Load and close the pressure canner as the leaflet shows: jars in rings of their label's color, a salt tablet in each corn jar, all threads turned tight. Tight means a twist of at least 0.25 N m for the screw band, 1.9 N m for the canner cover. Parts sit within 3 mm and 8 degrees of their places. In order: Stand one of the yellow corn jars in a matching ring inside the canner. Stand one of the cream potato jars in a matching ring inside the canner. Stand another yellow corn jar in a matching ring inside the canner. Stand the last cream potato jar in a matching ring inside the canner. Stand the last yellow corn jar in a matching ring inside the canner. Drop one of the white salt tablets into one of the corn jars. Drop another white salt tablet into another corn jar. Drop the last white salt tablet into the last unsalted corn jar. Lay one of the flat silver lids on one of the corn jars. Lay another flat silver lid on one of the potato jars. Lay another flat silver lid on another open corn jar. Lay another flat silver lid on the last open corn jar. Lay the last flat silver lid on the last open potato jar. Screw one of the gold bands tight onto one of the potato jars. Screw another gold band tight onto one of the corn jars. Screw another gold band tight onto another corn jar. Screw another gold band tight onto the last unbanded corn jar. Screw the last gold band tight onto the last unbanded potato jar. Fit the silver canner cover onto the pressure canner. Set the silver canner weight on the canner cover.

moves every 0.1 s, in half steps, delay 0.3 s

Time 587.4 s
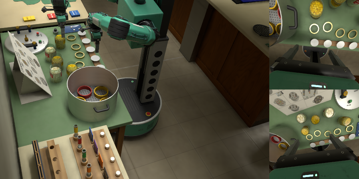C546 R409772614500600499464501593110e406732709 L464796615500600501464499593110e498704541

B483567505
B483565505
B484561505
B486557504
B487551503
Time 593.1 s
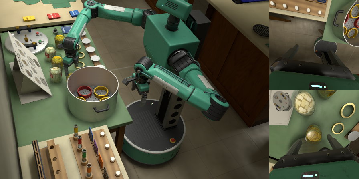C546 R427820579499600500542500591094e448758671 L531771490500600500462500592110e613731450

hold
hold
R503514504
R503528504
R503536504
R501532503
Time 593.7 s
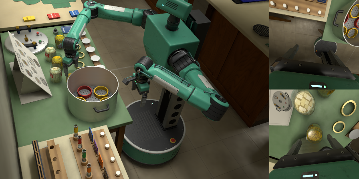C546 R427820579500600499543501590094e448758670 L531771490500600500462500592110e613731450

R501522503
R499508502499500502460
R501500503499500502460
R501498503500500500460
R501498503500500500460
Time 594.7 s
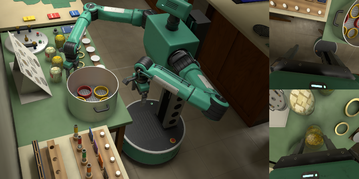C546 R427828579500600499543501590066e448762670 L531771490500600500462500592110e613731450

R504368502
R502368501
R502370501
R506372501
R524378496499496502500
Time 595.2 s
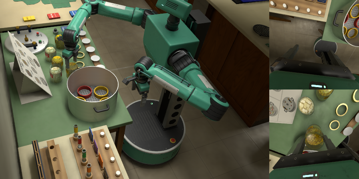C546 R427802579500600500543500590066e448751671 L531771490500600500462500592110e613731450

R543394489499484502500
R566440482500450500500e505470485
R584482476500420500500e500492480
R600506470500408500500e497506474
R611510466500408500500e496510463
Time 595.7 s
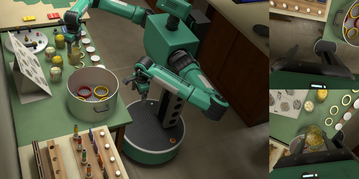C546 R434772577499600499534501594066e450737668 L531771490500600500462500592110e613731450

R616506466500410500500e496508456
R612508469500412500500e498508453
R597528473500422500500e497518454
R579554478501436498500e495532460
R551582486501464498500
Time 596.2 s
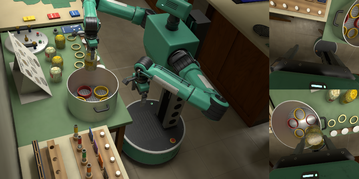C546 R462775568499600499453500588066e449737661 L531771490500600500462500592110e613731450

R529604494
R513616500
R505610503
R503586504
R501556503
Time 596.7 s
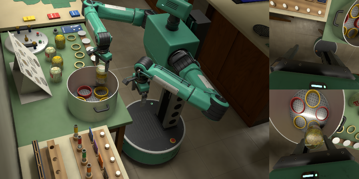C546 R477796563499600499423500564066e448746652 L531771490500600500462500592110e613731450

R501524503500500500500
R503504504
hold
R501494503
hold
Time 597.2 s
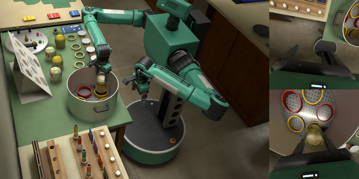C546 R477814563500600499423500564066e447758652 L531771490500600500462500592110e613731450

hold
R502514501
R502534501
R502544501
R500540500
R501524503
R503510504500500500514
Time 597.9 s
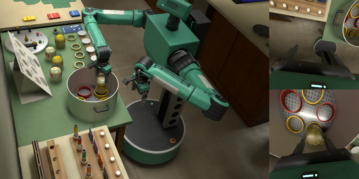C546 R477818563499600500423500564066e447760651 L531771490500600500462500592110e613731450

hold
hold
hold
hold
hold
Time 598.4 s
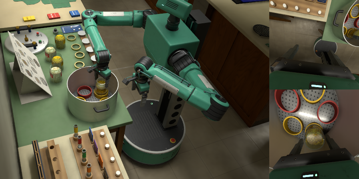C546 R477824563500600500423500564080e448764651 L531771490500600500462500592110e613731450

hold
hold
hold
R500500504
Re499494502
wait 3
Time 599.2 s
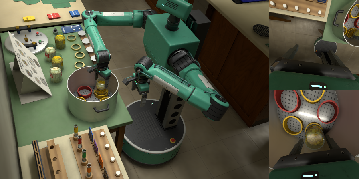C546 R477825563500600500423500564080e448764651 L531771490500600500462500592110e613731450

R501476503500502500500
R498450504500506500500
R485418508497512501500
R467398513499514502513
R438408524500516500500
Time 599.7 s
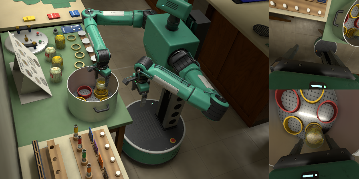C546 R477821563500600500424500565080e447762651 L531771490500600500462500592110e613731450

R411432533500518500500
R390464541500518500500
R383488542500516500500
R380502543500514500500
R381506541500512500500
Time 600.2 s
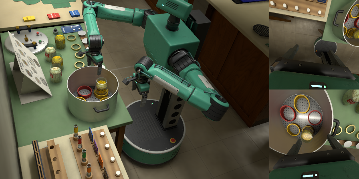C546 R461800568499600499434500575093e447752659 L531771490500600500462500592110e613731450

R383510542500512500500
R383518542499514502500e501504516
R386528541499514502500
R388538540501514503500
R397554535501514503500
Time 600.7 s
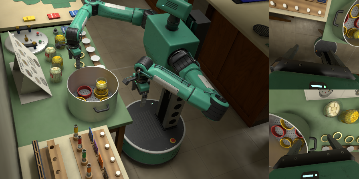C546 R429802579500600499444501583093e448753670 L531771490500600500462500592110e613731450

R408564532499512502500
R434560522499510502500
R465548512499510502500
R489526504
hold
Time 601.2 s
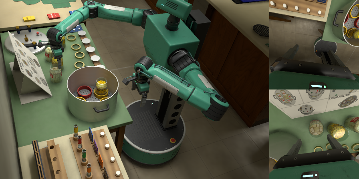C546 R401815589500600499455501589093e448758671 L531771490500600500462500592110e613731450

R502500501
hold
hold
hold
R503496499
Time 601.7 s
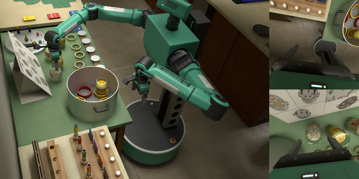C546 R398820590499600499458501591093e448761670 L531771490500600500462500592110e613731450

hold
hold
hold
R500514500
R498528499
R498534499
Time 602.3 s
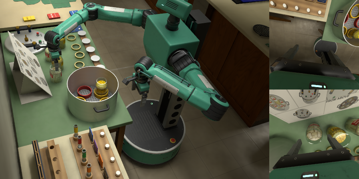C546 R398820589499600499458501591093e448761669 L531771490500600500462500592110e613731450

R499530502
R503520504
R503508504500500500460
R501500503500500500460
R502498501500500500460
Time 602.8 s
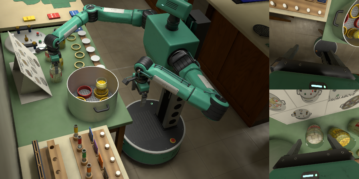C546 R398827589499600499458501591093e448764668 L531771490500600500462500592110e613731450

R502498501500500500460
R502494501500502500490
R504476500500512500490
R510450498500522500490
R523412489500534500500
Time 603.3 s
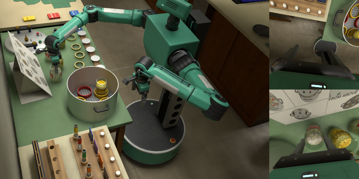C546 R398828589499600499458500591066e448765668 L531771490500600500462500592110e613731450

R539384483500540500500
R550376475499540502500
R555380473499538502500
R558384470500540500500
R561386469500542500500e504446482
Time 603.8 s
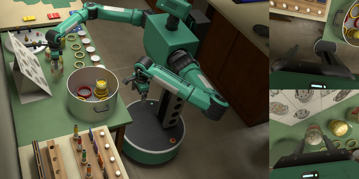C546 R402813587500600500480500598066e447758669 L531771490500600500462500592110e613731450

R566390467499542502500e505442476
R573394463499542502500e507444472
R584408458498546499500e507450466
R594424451498550499500
R600456448500554500500
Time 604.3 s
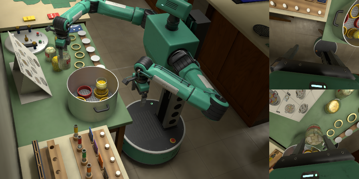C546 R418783578499600500518500598066e448744666 L531771490500600500462500592110e613731450

R603490447500556500500
R581542459500538500500
R554586475500516500500
R527616489
R510620498
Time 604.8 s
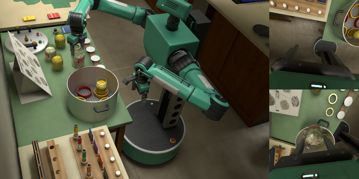C546 R443769565500600499561501579066e450734656 L531771490500600500462500592110e613731450

R504622502e492560498
R503614504e495554497
R501590503
R501558503
R501526503
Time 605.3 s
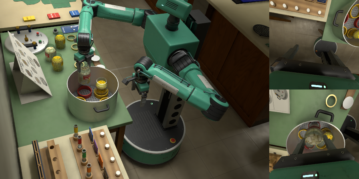C546 R450799560499600499566501575066e448747654 L531771490500600500462500592110e613731450

hold
hold
hold
hold
hold
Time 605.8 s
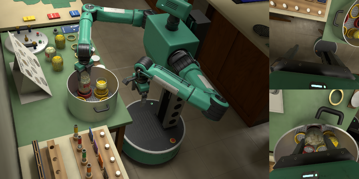C546 R450814560500600500566501575066e447755654 L531771490500600500462500592110e613731450

R502494505
hold
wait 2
R501514503
R501534503
R501544503
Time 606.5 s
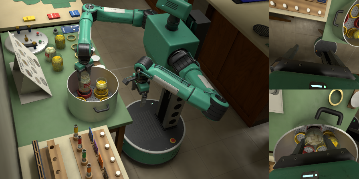C546 R450814561500600500566501575066e447755654 L531771490500600500462500592110e613731450

R501538503
R503524504
R502510501498500499514
hold
hold
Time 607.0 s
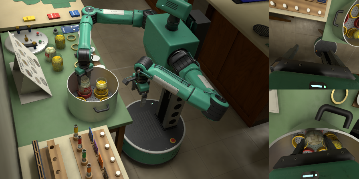C546 R450824561500600500566500575066e447760654 L531771490500600500462500592110e613731450

hold
hold
hold
hold
R502476505499498502500
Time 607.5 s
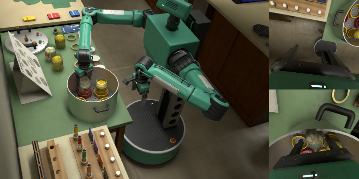C546 R450824560500600499566501575080e447761654 L531771490500600500462500592110e613731450

R500450504499494502500
R496416509500486500500
R487398518500480500500
R465410541500474500500
R444442567500470500513
R427474585500470500500
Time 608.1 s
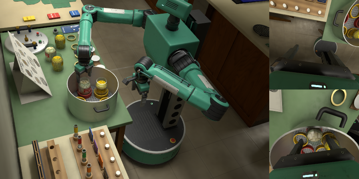C546 R450815561500600499562501578080e447756655 L531771490500600500462500592110e613731450

R418496594500472500500e506500576
R418514594502474501500e508506568
R419522592502478501500e510514564
R422528591500480500500e510520558
R420528590500482500500e512516554
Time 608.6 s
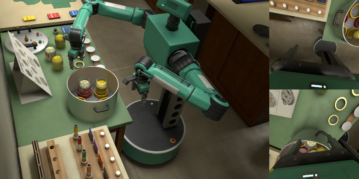C546 R434801579500600499540501592093e448750671 L531771490500600500462500592110e613731450

R420530590500482500500
R420532590500482500500
R423536588500480500500
R429540581501478503500
R448540559501480503500
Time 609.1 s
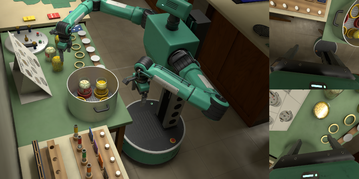C546 R412809603500600499522501598093e451754688 L531771490500600500462500592110e613731450

R472536536500484500500
R489520515500490500500
R498504504
R502498501
hold
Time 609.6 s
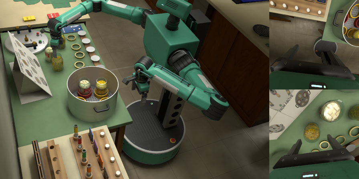C546 R396819620500600499504501600093e453759694 L531771490500600500462500592110e613731450

R502498501
hold
R503498499
R504498497
hold
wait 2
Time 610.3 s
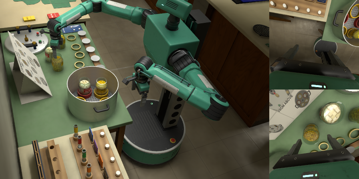C546 R395820621500600499503501600093e453760694 L531771490500600500462500592110e613731450

R500510491
R498522481
R499532484
R501534494
R502524501
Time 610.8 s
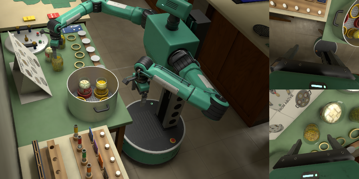C546 R395821620500600499503501600093e453760693 L531771490500600500462500592110e613731450

R502510501499500502460
R502500501499500502460
R502498501500500500460
R502498501500500500460
R502494501500498500490
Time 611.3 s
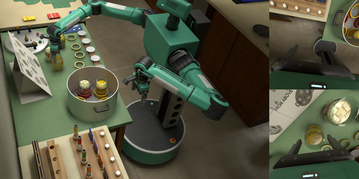C546 R395828617499600499503501600088e452763691 L531771490500600500462500592110e613731450

R504474495500496500490
R510448487500496500490
R524414463500494500500e492462481
R538394443500490500500e491454472
R547392425499490502500e487456456
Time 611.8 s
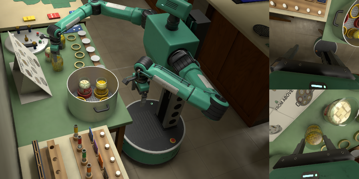C546 R395827617499600500501500600065e452763691 L530771490500600500462500592110e613731450

R550400417499492502500e487460448
R554406415500492500500e490458442
R554408415500490500500
R554410415500492500500
R554408415499492502500
